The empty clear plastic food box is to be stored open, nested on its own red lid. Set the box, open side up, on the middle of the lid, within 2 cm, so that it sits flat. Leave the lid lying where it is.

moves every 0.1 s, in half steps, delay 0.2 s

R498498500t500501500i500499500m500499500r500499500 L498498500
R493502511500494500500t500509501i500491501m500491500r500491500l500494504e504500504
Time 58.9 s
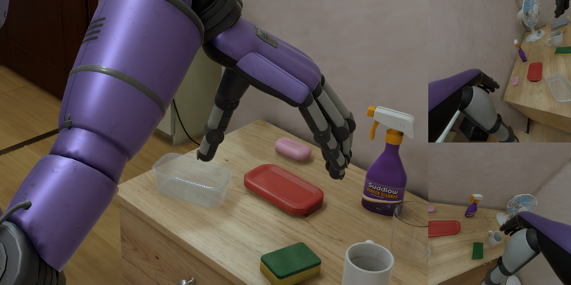C531 R528650492500600500600500499168t526482716i537682718m507683719r478684713l451681680e441640402 L490654622500600500400500501168t526519716i537318718m507317719r478316713l451319680e473619734

R483510526500484500500t500512501i500486501m500488500r500488500l500491505e497488494
R471520551500474500500t500515501i500487500m500488500r500488500l500493503e497494494
R460528575502466498500t500513500i500489500m500488500r500488500l501496502
R453534588502462498500t500505500i500495500m500488500r500489500l501495502
R451536590502462500500t500505500i500495500m500495500r500495500l500498501
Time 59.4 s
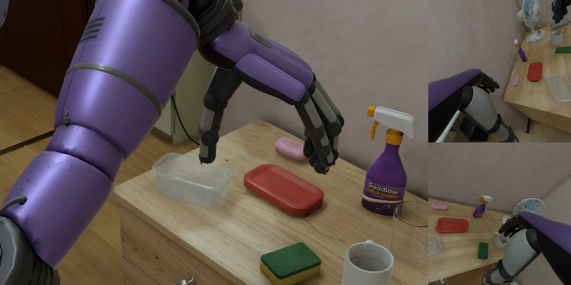C531 R524653499499600499599501513145t526497718i537666719m507670719r478670713l451672685e440637400 L490654622500600500400500501168t526519716i537318718m507317719r478316713l451319680e473619734

R452536592502462502500t500502500i500499500m500501500r500497500l500495502
R452536592504462502500t500509501i500497501m500501500l500494503
R452534592504462502500t500501500i500499500
R453536590504462502500t500506500i500495500m500497500
R454538592504460500500t500511500i500493500m500495500l500499500
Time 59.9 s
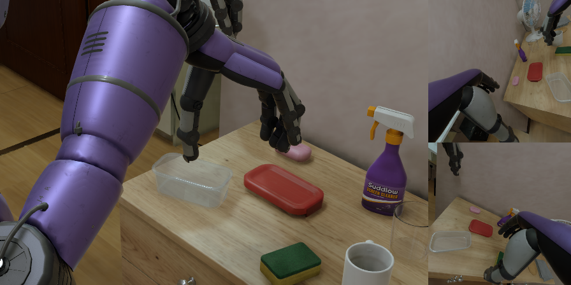C531 R512664523500600498588501547129t526507718i537660720m507663719r478661713l451665688e444644406 L490654622500600500400500501168t526519716i537318718m507317719r478316713l451319680e473619734

R451540590504460500500t500497500i500501500m500498500
R453546586504462502500
R455552583506462501500l500500501
R462558573506462501500l501498501
R470562556506464499500l501500500
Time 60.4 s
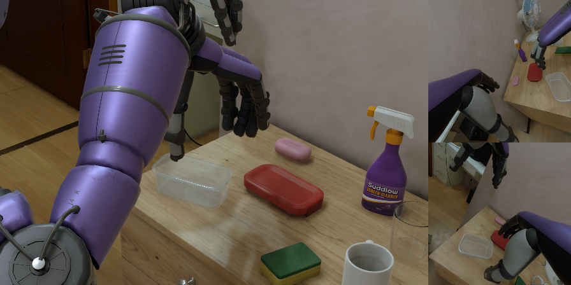C531 R501675547500600498565502576128t526505718i537659720m507660719r478661713l451663688e450653417 L490654622500600500400500501168t526519716i537318718m507317719r478316713l451319680e473619734

R480552534506470499500l500502499
R488538515506480499500 L496498498
R496518504506490499500
R498508500
R498500500502502500500
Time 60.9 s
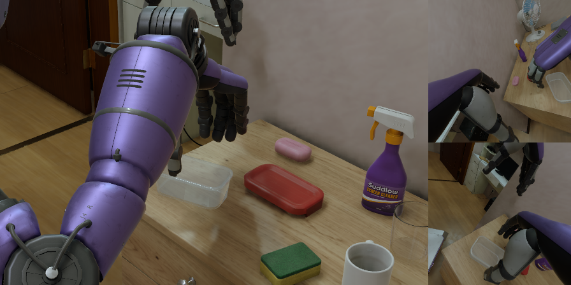C531 R496688557500600499542501591129t526504718i537659720m507660719r478661713l453659690e450661422 L490654622500600500400500501168t526519716i537318718m507317719r478316713l451319680e473619734

hold
Rm500499500r500499500l499499501
R498510500t500508500i500492500m500491500r500491500l499491501
R500528500t500511500i500489500m500488500r500488500l499488501
R500546498500500502500t500510500i500489500m500488500r500488500l500488500
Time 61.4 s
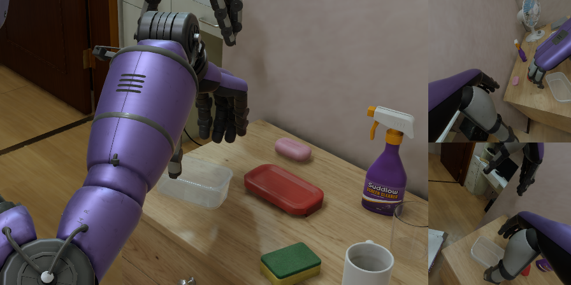C531 R496689557500600500542500591129t526504718i537659720m507659719r478660713l452658690e449662422 L490654622500600500400500501168t526519716i537318718m507317719r478316713l451319680e473619734

R498554498t500510500i500489500m500488500r500488500l500489500
R498552500t500509500i500489500m500488500r500488500l500488500
R498542500t500509500i500488500m500488500r500488500l500488500
R498526500t500510500i500488500m500488500r500488500l500490500
R498512500t500510500i500488500m500488500r500488500l500495500
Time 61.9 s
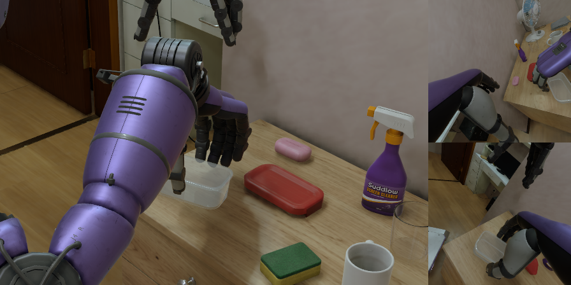C531 R496702557499600500542501591092t527521718i537640720m507638719r478639713l452636691e444667421 L490654622500600500400500501168t526519716i537318718m507317719r478316713l451319680e473619734

R498504500t500502500i500494500m500495500r500495500l500498500
Ri500499500m500500499r500499500
Rt500507499i500498499m500500499r500499500
Rt500512498i500496499r500499500
Rt500512499i500495499m500498500
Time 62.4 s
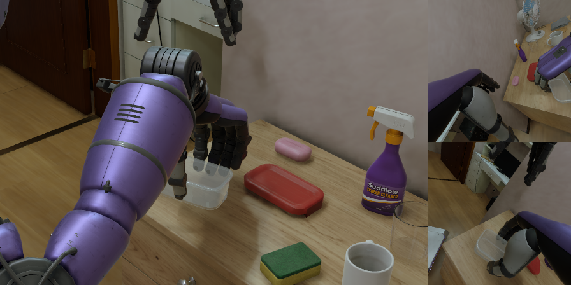C531 R497705557500600500542500591078t527525718i537630720m507630719r478629713l452629691e442669420 L490654622500600500400500501168t526519716i537318718m507317719r478316713l451319680e473619734

Rt500512499i500493499m500495500l500498500
Rr500498499
Rm500495499
hold
hold
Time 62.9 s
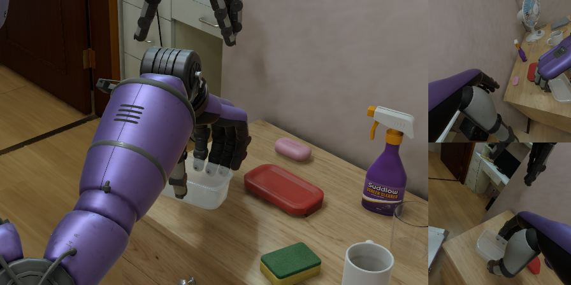C531 R496705557500600500542500591075t527528718i537630719m507629720r478629713l452627691e442669420 L490654622500600500400500501168t526519716i537318718m507317719r478316713l451319680e473619734

hold
hold
hold
R496496500
hold
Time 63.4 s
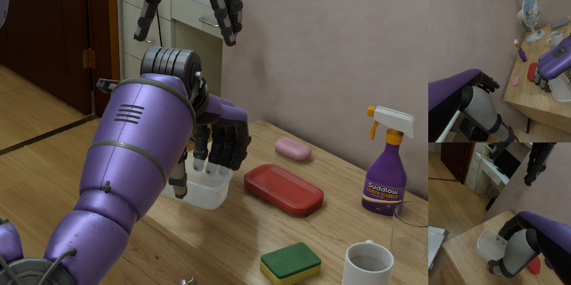C531 R496705557499600500542500591075t527528718i537630719m507629719r478629713l452627691e442669420 L490654622500600500400500501168t526519716i537318718m507317719r478316713l451319680e473619734

hold
R498494500
R498474500
R500448500
R514420500500506498500t498511499i500493499r500499500
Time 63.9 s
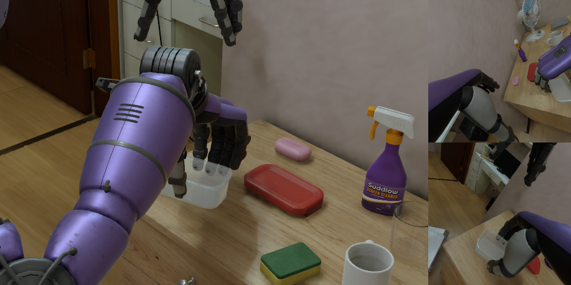C531 R496704557499600500542500591075t527528718i537630719m507629719r478629713l452627691e442669420 L490654622500600500400500501168t526519716i537318718m507317719r478316713l451319680e473619734

R532412502502510500500
R565436503502514500500
R593472502502518502500e534484531
R607494504504518502500e528494531
R609496504506520497500
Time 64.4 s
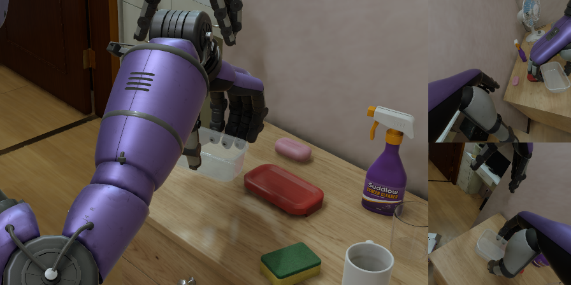C531 R506687557500600501549499587075t526528717i537630719m507629719r478630713l452627691e450662423 L490654622500600500400500501168t526519716i537318718m507317719r478316713l451319680e473619734

R607496502506520495500
R605496501505520493500
R591506502505520493500
R573516502505520491500
R542518501505516491500
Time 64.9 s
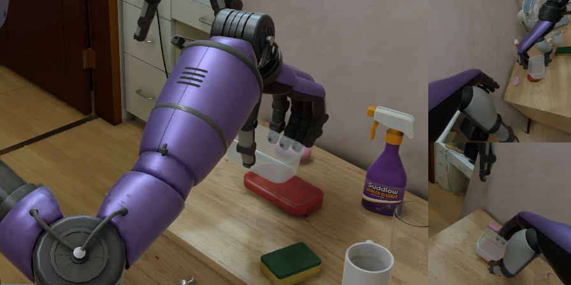C531 R535687558498600505563498578075t526528717i537630719m507629719r478630713l452627691e457660431 L490654622500600500400500501168t526519716i537318718m507317719r478316713l451319680e473619734

R516518498503512492500
R502512498t501511499
hold
hold
hold
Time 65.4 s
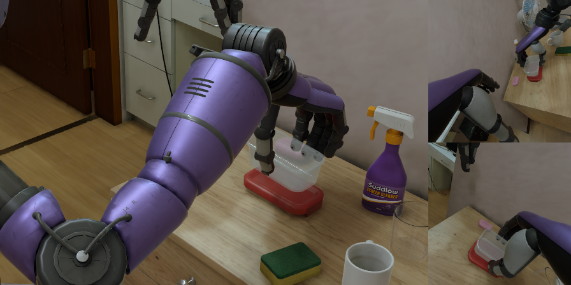C531 R544691558501600508571494570075t526528717i537630719m507629719r478630713l452627691e457663434 L490654622500600500400500501168t526519716i537318718m507317719r478316713l451319680e473619734

R498516502500498496500
R500534502501498494500
R500536500
R500520498502500498500
R498504500
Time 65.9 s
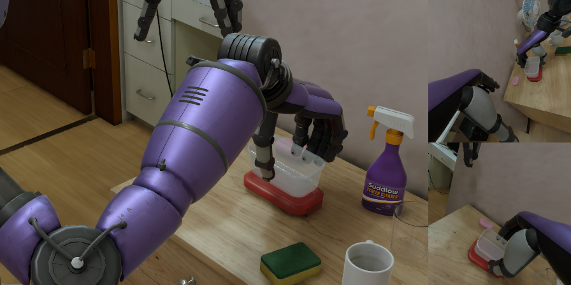C531 R544696559504600508570492571075t527528718i537630719m507629719r478630713l452627691e455665433 L490654622500600500400500501168t526519716i537318718m507317719r478316713l451319680e473619734

R498500498
R499500494
R501500492498500498500
R495500492498500496500
R489498495497500494500
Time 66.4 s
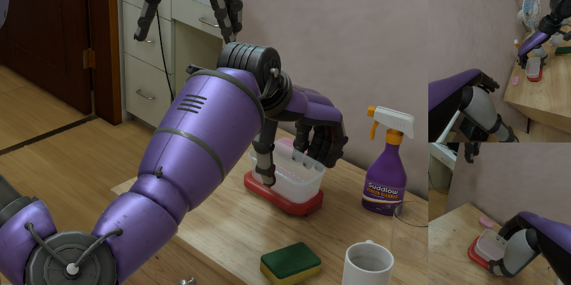C531 R545698558505600508570491571075t527528718i537630719m507629719r478630713l452627691e454667432 L490654622500600500400500501168t526519716i537318718m507317719r478316713l451319680e473619734

R492500497498500498500
R496502500494500503500
R502504504493500507500
R503506506491500509500
R500504504493500507500
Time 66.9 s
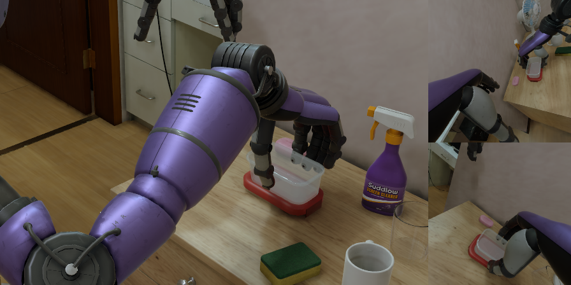C531 R544698557506600505570492571075t527528717i537630719m507629719r478630713l452627691e453666431 L490654622500600500400500501168t526519716i537318718m507317719r478316713l451319680e473619734

hold
R498500500500500500500
hold
R498500498
hold
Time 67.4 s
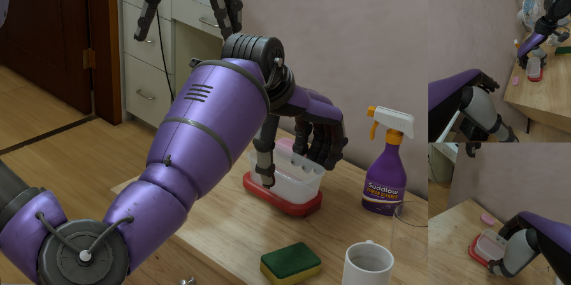C531 R544699557502600501570498572075t527529717i537629719m507629719r478629713l452627691e457664435 L490654622500600500400500501168t526519716i537318718m507317719r478316713l451319680e473619734

R496498500
R496496502
R496498504
R494498505
R494502503
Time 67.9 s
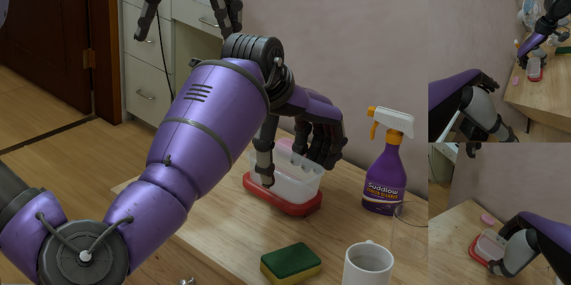C531 R544699557502600501570498572075t527528717i537629719m507629719r478629713l452627691e457664435 L490654622500600500400500501168t526519716i537318718m507317719r478316713l451319680e473619734

R496502502
R496502502
R496502502
hold
hold
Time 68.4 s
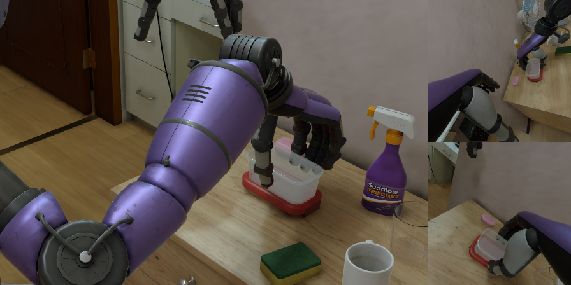C531 R543699558502600501570498571075t527528717i537629719m507629719r478629713l452627691e457665435 L490654622500600500400500501168t526519716i537318718m507317719r478316713l451319680e473619734

R496502498t500506500i500497500m500498500
Rt499500500i500499500m500499500r501500500
R496502498t500499500i500502500m500502500r500502500l500502500
Rt500497500i500503500m500503500r500503500l500503500
Rt500496500i500504500m500504500r499505500l500505500
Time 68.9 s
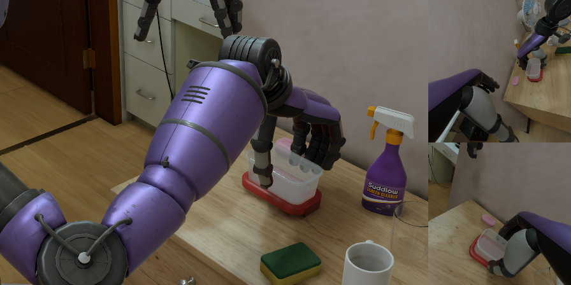C531 R543700558502600502570497571076t526527718i537630719m507629719r478629713l452627691e457665435 L490654622500600500400500501168t526519716i537318718m507317719r478316713l451319680e473619734

Rt500493500i500509500m500510500r500511500l500512500
Rt500486500i500516500m500517500r500518500l500523500
R498492500t500486500i500518500m500518500r500518500l500522500
R498476500t500492500
R496452500
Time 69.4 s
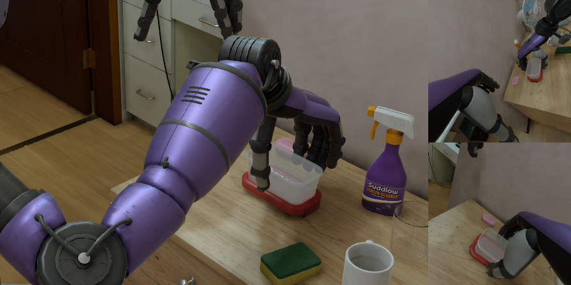C531 R543700558502600501570498572103t526516718i537645719m507645719r478646713l452649692e457665435 L490654622500600500400500501168t526519716i537318718m507317719r478316713l451319680e473619734

R490422501l500501500
R478402502e531454511
R453402507
R434418507
R438446507
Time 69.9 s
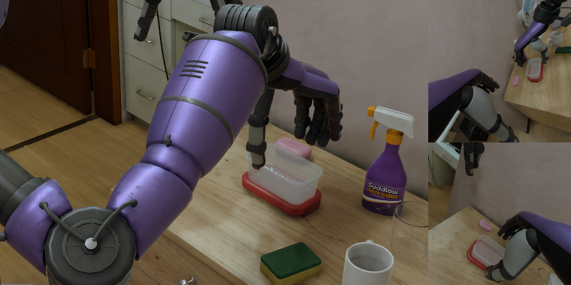C531 R540683558503600502570497571116t526511718i537653719m507653719r478654713l452657691e460659435 L490654622500600500400500501168t526519716i537318718m507317719r478316713l451319680e473619734

R460468504
R480488504
hold
hold
hold
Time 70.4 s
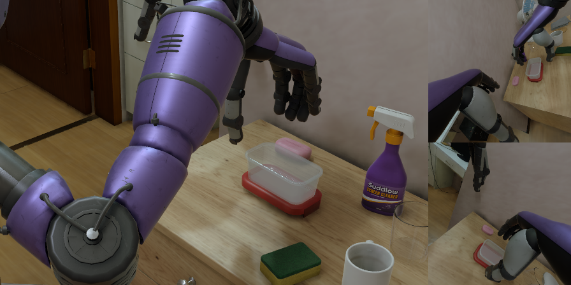C531 R529672560504600501570496571116t526511718i537653719m507653719r478654713l452657691e462654434 L490654622500600500400500501168t526519716i537318718m507317719r478316713l451319680e473619734

hold
hold
hold
hold
hold
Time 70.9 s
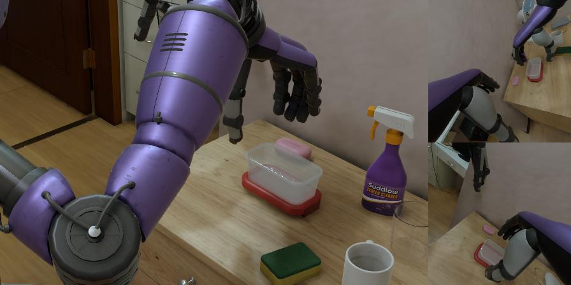C531 R529672560502600501570498572116t526511718i537653719m507653719r478654713l452657691e463653435 L490654622500600500400500501168t526519716i537318718m507317719r478316713l451319680e473619734

hold
hold
hold
hold
hold
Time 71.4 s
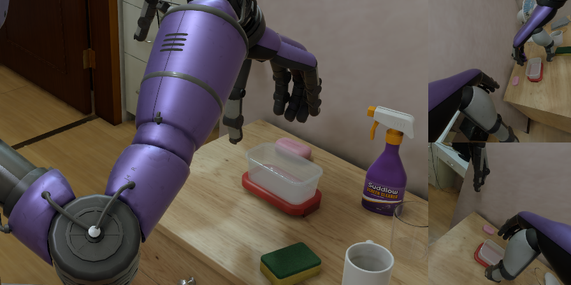C531 R529672560502600501570498572116t526511718i537653719m507653719r478654713l452657691e463653435 L490654622500600500400500501168t526519716i537318718m507317719r478316713l451319680e473619734

hold
hold
hold
hold
hold
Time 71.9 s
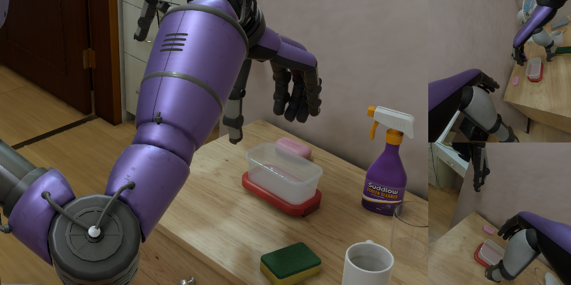C531 R529673560502600501570498572116t526511718i537653719m507653719r478654713l452657691e463653434 L490654622500600500400500501168t526519716i537318718m507317719r478316713l451319680e473619734

done
